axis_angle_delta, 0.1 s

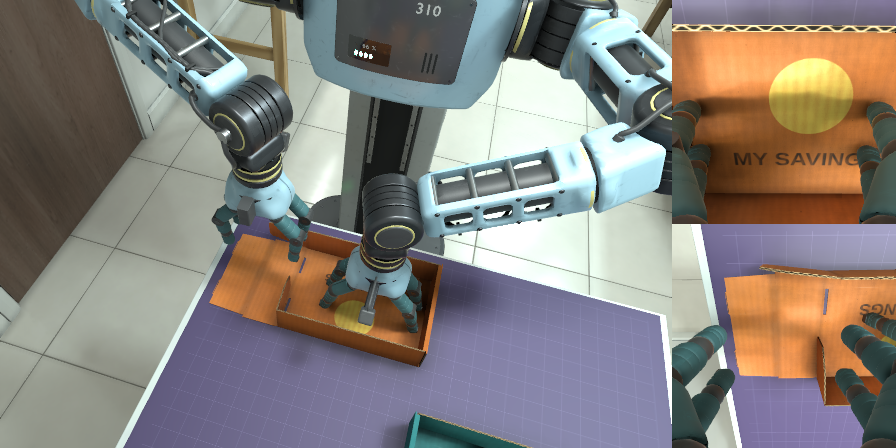R 419 -108 92, 1 0 -100, 0 100 0, 80, tips 19 -48 131, 19 48 131, -19 48 131, -19 -47 132. L 436 60 13, 0 0 -100, 0 -100 0, 112, tips 19 66 131, 19 -66 131, -19 -66 131, -19 66 131. Base. Camera 787 74 677, -58 -13 -81, -28 96 5

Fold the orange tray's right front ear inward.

right position: -4.6 -3.5 -0.2; rotation: -0.35 0.94 -0.05 0.6; gripper: 8.0; thumb: 0.0 0.0 0.0; index: 0.0 0.0 0.0; middle: 0.0 0.0 0.0; ring: 0.0 0.0 0.0
left position: 0.0 0.0 -0.8; rotation: -0.43 0.75 -0.50 0.5; gripper: 10.1; thumb: 0.0 -0.1 0.0; index: 0.0 0.7 0.2; middle: 0.0 0.8 0.3; ring: 0.0 -0.5 0.1
base: 0.0 0.0 0.0
